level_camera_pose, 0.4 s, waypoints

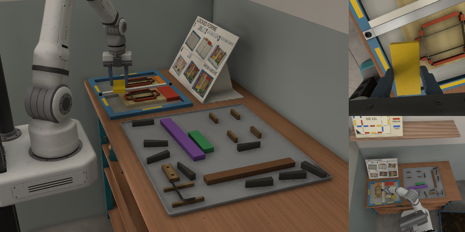R -225 594 1557, 0 100 -2, 99 0 11, 47. Base. Camera 692, 0 43 90, 100 1 0
R444648639500600498599500511047 B500500500

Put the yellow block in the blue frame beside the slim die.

R428653676499600499595501532041
